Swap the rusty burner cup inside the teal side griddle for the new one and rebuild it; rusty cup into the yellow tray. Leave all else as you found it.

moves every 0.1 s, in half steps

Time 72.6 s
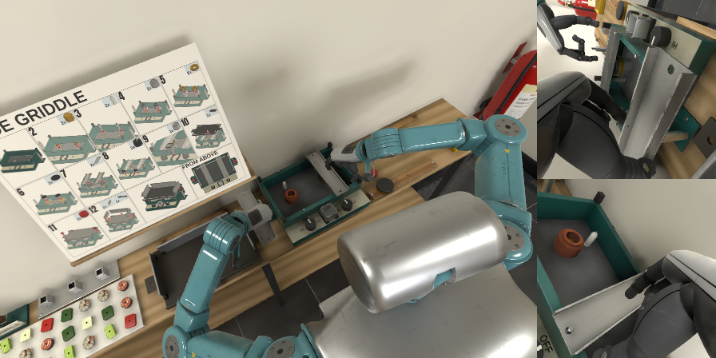C556 R532702384500600500419500559047t515504624i515589626m507544574e628659374 L467699350473582551411500454029t516485624i515425625m506455563e428697264

R396500486501488502500e403496530
R397498488501488502500
R397498488501490502500
R399502488500490500500
R401504489500490500500
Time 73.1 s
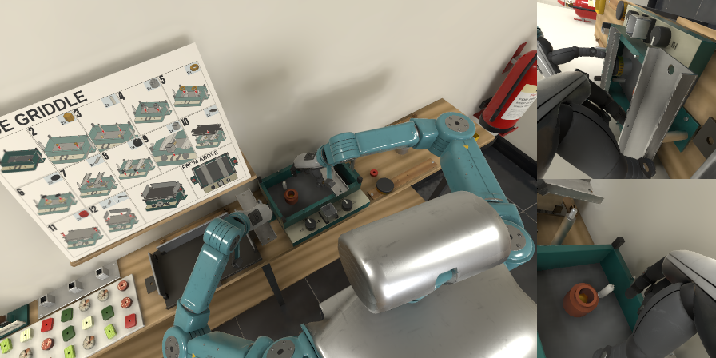C556 R505702380500600499414501551047t515504624i515589626m507544574e601659379 L467699350474582551411500454029t516485624i515425625m506455563e428696263

R418520488501492502500
R437536491502494501500e444514495
R468544497502496501500
R489538499501498502500
R500524500
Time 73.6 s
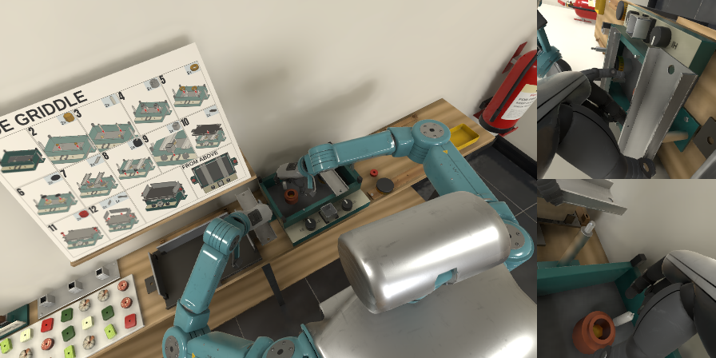C556 R494711378500600500412500547047t515504624i515589626m507544574e588663378 L467699349474582551411500454029t516485624i515425625m506455563e428696263

hold
Lt499484498
hold
R501502502t500503500i501498500
R501516502t500505500i501496500
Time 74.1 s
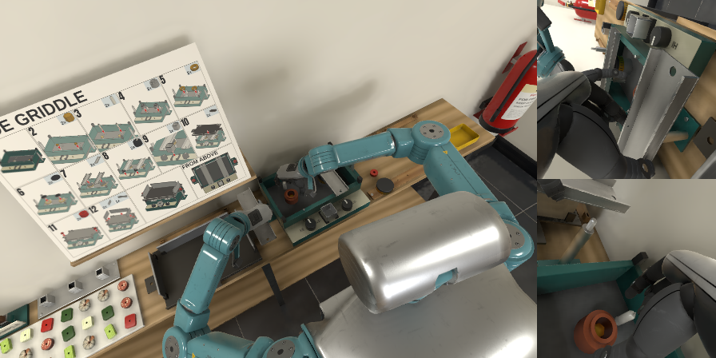C556 R494712379499600500412500547045t515506624i515588626m507544574e588664378 L467699349474582551411500454029t515485624i515425625m506455563e428696263

R501532504i500496500
R501542502t500504500i500497500
R501546502499498498500t500501500
R500540500t500503500i500496500
R500532500500500500500t500499500i500500499
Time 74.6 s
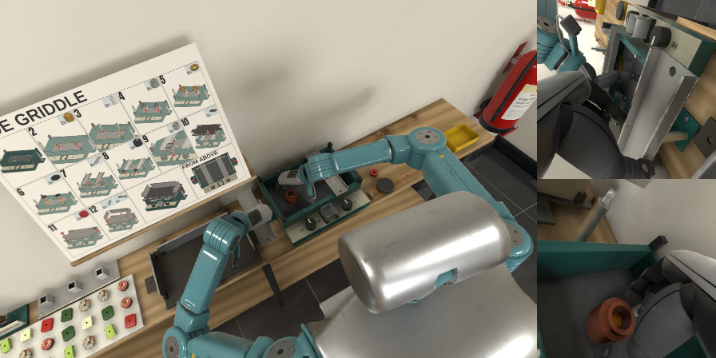C556 R494722379500600500411500546038t515510624i515583626m507544574e588669378 L467699349474582551411500454029t515485624i515425625m506455563e428696263

R500518500t500499500i500501500
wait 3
Rt500502500i500497500
Rt500505500i500495500
hold
Rt500504500i500495500
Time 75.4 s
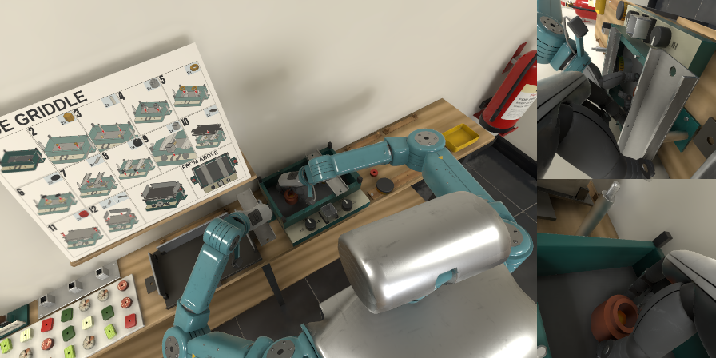C556 R494724379500600500412500547034t515513624i515580626m507544574e588671377 L467699349474582551411500454029t515485624i515425625m506455563e428696263

Rt500503500i500495500
Rt500503500i500495500
Rt500504500i500495500
Rt500504500i500495500
Rt500499500i500495500
Rt500505499i500495499
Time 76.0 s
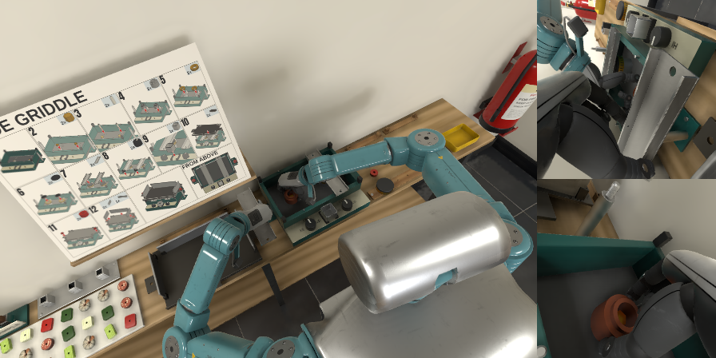C556 R494724379500600500412500547028t515515625i515573626m507544574e588671377 L467699349474582551411500454029t515485624i515425625m506455563e428696263

Rt501511498i501489498m500500497
Rt501518497i502486496
R500498500i502486497m500500497
R500480500t501517497i502484496m500500497
R500458500m500500497e501472504
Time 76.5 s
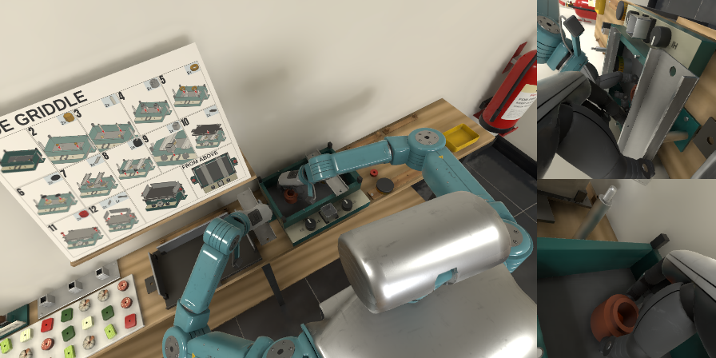C556 R494721379500600500412500547025t515517624i516572625m507544570e588670377 L467699350474582551411500454029t515485624i515425625m506455563e428696263

R500438500m500500497e499460504
R500422500e499456504
R502406499500502500500m500500497e503450503
R511400503500506500500e507446502
R540420516500512500500
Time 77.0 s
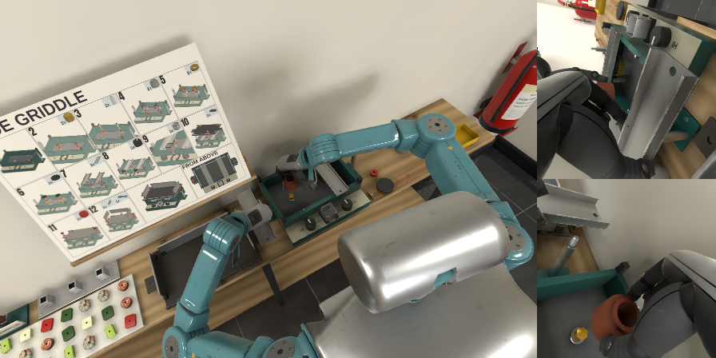C556 R495699380500600500413500549025t515517624i516572625m507544566e588658378 L467699349474582551411500454029t515485624i515425625m506455563e428696264

R573450529500516500500t502517497m500500497
R594478537500522500500
R599492540500526500500 Lt502484497
R601500542499526498500e589496491
R601502542499526498500e585496486
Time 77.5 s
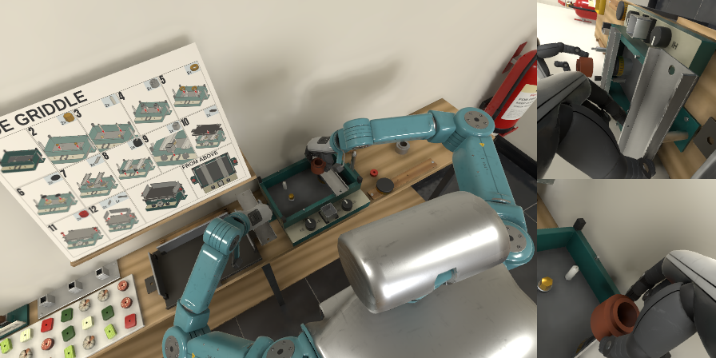C556 R521694390500600500426500567025t515517624i516572625m507544563e609655378 L467699349474582551411500454029t516485624i515425625m506455563e428696264

R603500541499528498500e586500481
R601500542500528500500e583502476
R601498542500528500500
R601498540499528498500
R603502539499528498500
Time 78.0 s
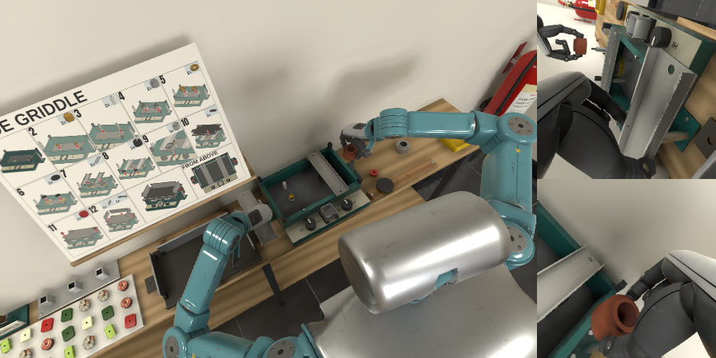C556 R548694401500600500445500584025t515517624i516572625m507544563e632656372 L467699349474582551411500454029t516485624i515425625m506455563e428696263

R601504540500530500500
R602504537500530500500
R604506535499530498500 Lt500484498
R604510535501532498500
R605512532502532499500
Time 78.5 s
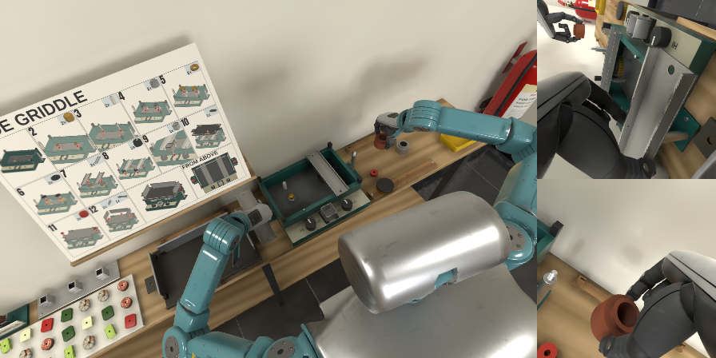C556 R575696412500600500471500596025t515517624i516572625m507544563e648658361 L467699349474582551411500454029t516485624i515425625m506455563e428696263

R604514530500532500500
R604516528500534500500
R604516528499534498500
R604516528499534498500
R604516528500536500500
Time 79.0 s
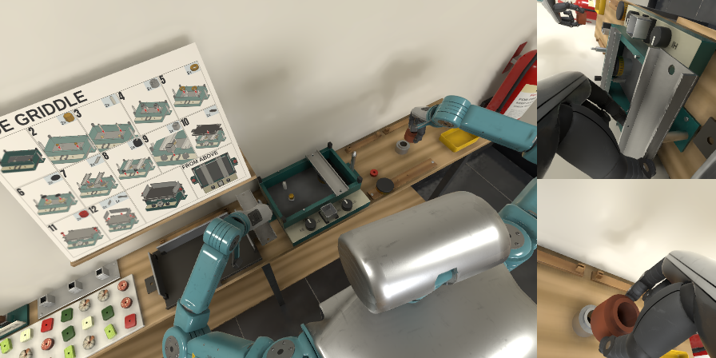C556 R603701420500600500502500600025t515517624i516572625m507544563e659659350 L467699349474582551411500454029t516485624i515425625m506455563e428696263

R604516528500536500500
R604516528502534499500
R604516528502534499500
R606516528499536498500
R604516528499536498500
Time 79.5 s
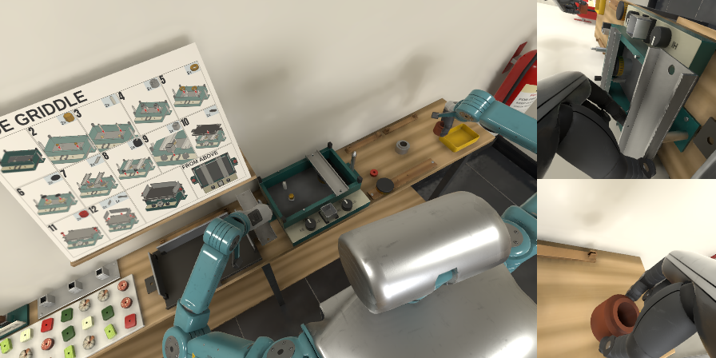C556 R631705428500600500534500594025t515517624i516572625m507544563e664659344 L467699349474582551411500454029t516485624i515425625m506455563e428696263

R599516526500532500500 Lt499484497
R590514524500530500500
R572510519502524499500
R548508513501516498500
R526504505499508498500
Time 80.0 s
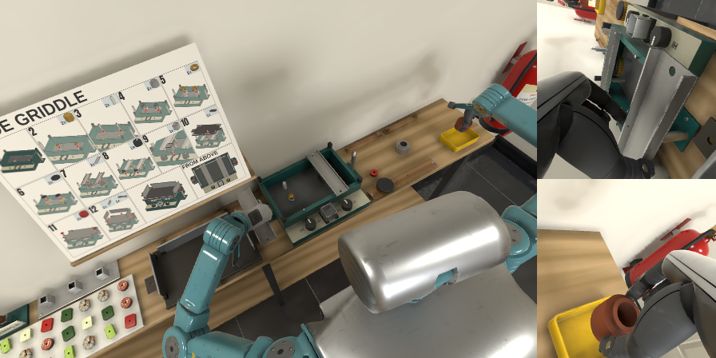C556 R650709433500600500554500584025t515517624i516572625m507544563e664659343 L467699349474582551411500454029t515485624i515425625m506455563e428696263

R509500502500504500500
hold
hold
R505514503
R512532505
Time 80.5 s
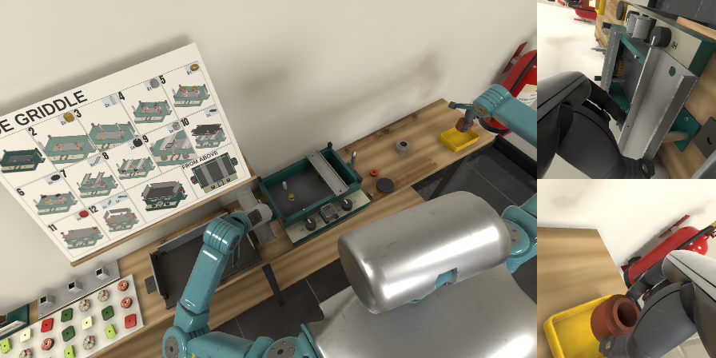C556 R651711433500600500555500584025t515517624i516572625m507544563e664659344 L467699349474582551411500454029t515485624i515425625m506455563e428696264

R516548504
R514556504
R509556504
R504550501502498499500
R500540500t503517497i501485497m500501499
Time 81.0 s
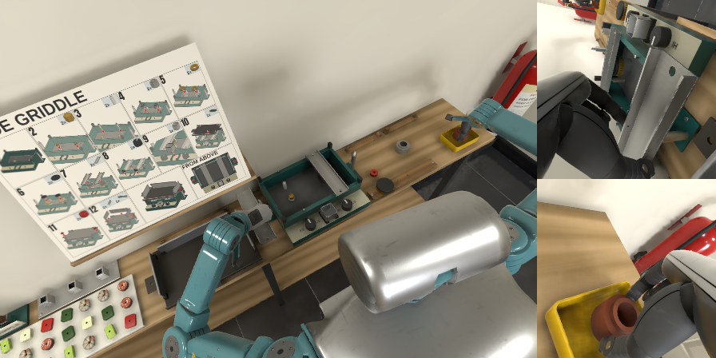C556 R654723434500600500554500584025t515517624i516572625m507544563e663661345 L467699350474582551411500454029t515485624i515425625m506455563e428696264

R500528500
R500514500
hold
hold
hold
Rt500508499i501492499
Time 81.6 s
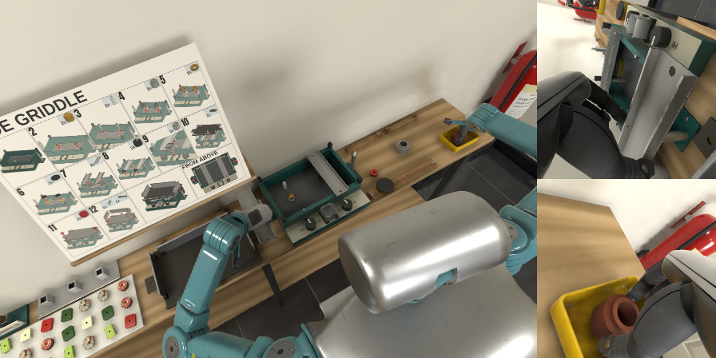C556 R654727434500600500554499584026t516518624i515573625m507545562e663661345 L467699349474582551411500454029t515485624i515425625m506455563e428696264

Rt499500500i500499500
R500498500t500499500i500501500
Rt500498500i500501500
Rt500498500i500502500
Rt500498500i500503500
Rt500493500i500510500m500499504
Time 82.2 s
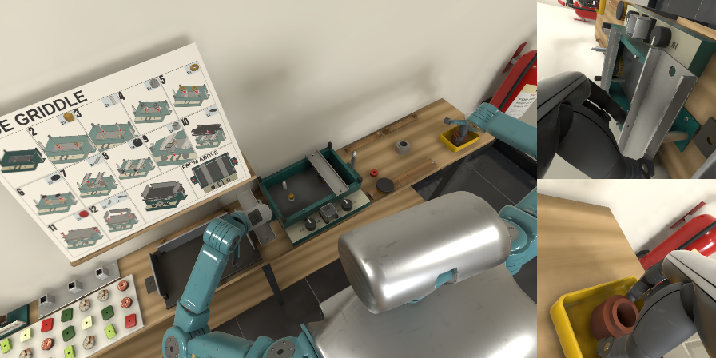C556 R654727434500600501554499584031t516515624i514576626m507545562e663661345 L467699349474582551411500454029t515485624i515425625m506455563e428696263

Rt500494500m500498507
Ri501506500m500499509 Lt502484498
hold
Rt499500500m500500505
hold
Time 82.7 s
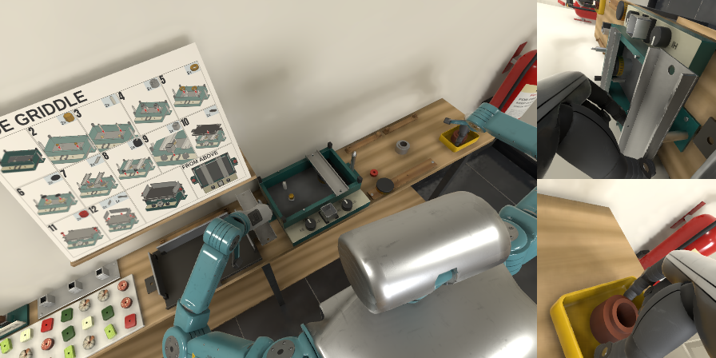C556 R654727434500600501554499584040t516509624i515584626m507543572e663661345 L467699349474582551411500454029t516485624i515425625m506455563e428696263

hold
R500498500
R500486500
R500466500
R489452499500498500500
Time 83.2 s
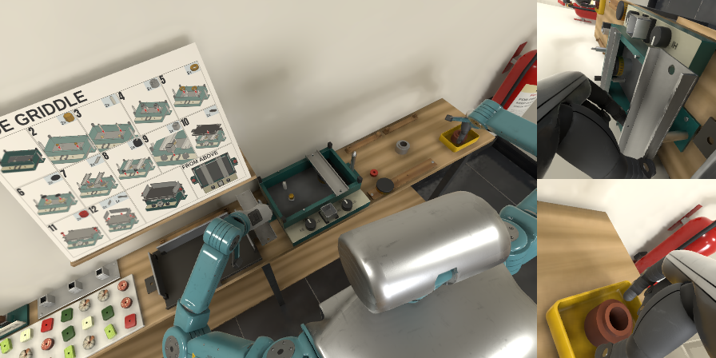C556 R654722434500600501554499584039t515509624i515584626m507543574e663661345 L467699349474582551411500454029t516485624i515425625m506455563e428696264

R467450495498492501500
R440462492498484501500
R414482489500476500500 Lt500484497
R397496488500472500500
R392502485498470501500
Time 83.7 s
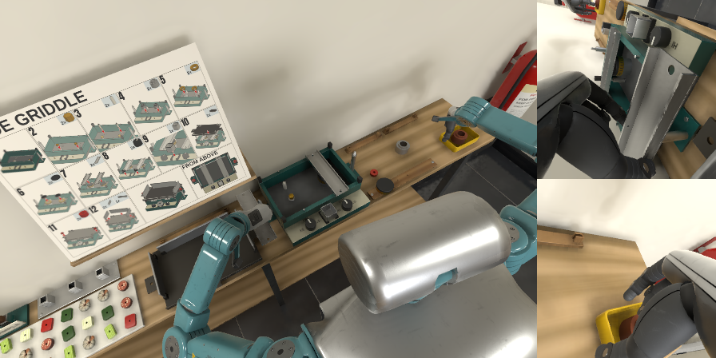C556 R634716431500600500537500593039t515509624i515584626m507543574e663660345 L467699349474582551411500454029t516485624i515425625m506455563e428696264

R394502485498470501500
R394502485501470502500
R396502486501472502500
R401502487498474501500
R416500489498478501500
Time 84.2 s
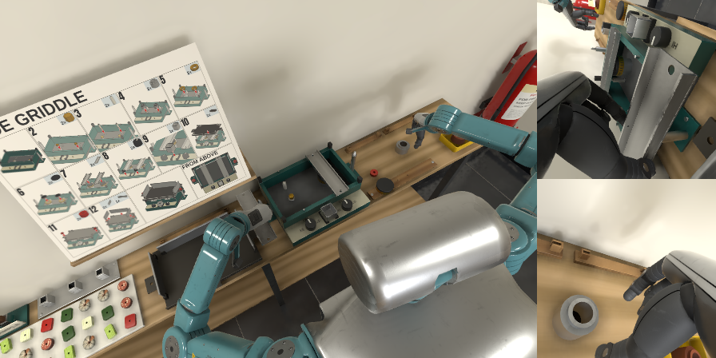C556 R606717427500600499512501599039t515509624i515584626m507543574e658663352 L467699349474582551411500454029t516485624i515425625m506455563e428696264

R437500491501482502500e485498519
R463500494501488502500
hold
hold
R500500500
R500500500
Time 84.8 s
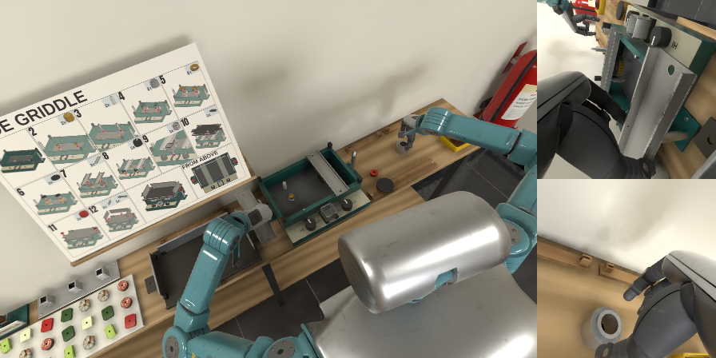C556 R599717426499600500505500600039t515509624i515584626m507543574e655663355 L467699349474582551411500454029t516485624i515425625m506455563e428696264

R503508503
R509522508 Lt499484498
R509534510
R507542509
R504544505
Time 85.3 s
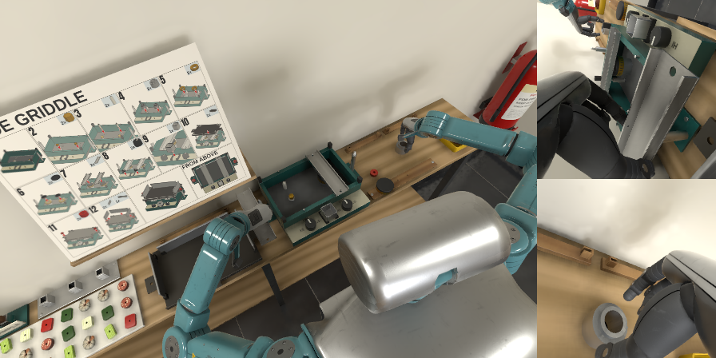C556 R601722428499600500505501600039t515509624i515584626m507543574e655664355 L467699349474582551411500454029t515485624i515425625m506455563e428696264

R501538502
R500526500
hold
hold
hold
R500500500t501505500i500496500
